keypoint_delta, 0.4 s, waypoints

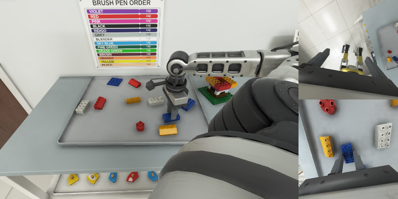R 87 409 396, 0 100 0, -26 0 97, 30. L -359 57 -6, 0 100 0, 60 0 80, 110. Base. Head -53 41. Camera 445, 0 65 76, 100 0 0

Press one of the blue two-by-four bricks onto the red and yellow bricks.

R500501500496500517504500483 L500500500 E500500
